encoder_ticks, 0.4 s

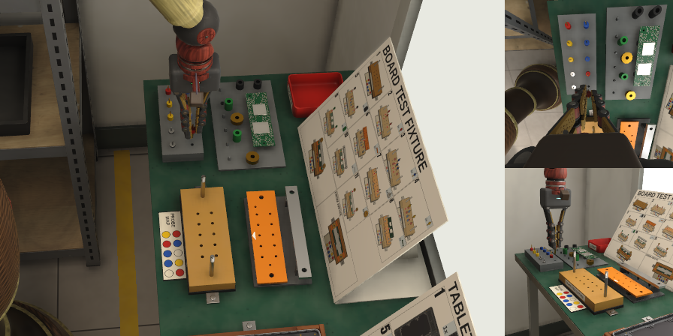R joints 9 26 33 91 0 30 -69, 579 -86 93, -1 0 -100, 86 -51 -1, 9. Torso joints 263. Camera -51 -949 1386, 41 44 -80, 79 -61 7
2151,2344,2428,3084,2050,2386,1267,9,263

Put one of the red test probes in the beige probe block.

2213,2253,2396,3128,2049,2465,1206,0,263
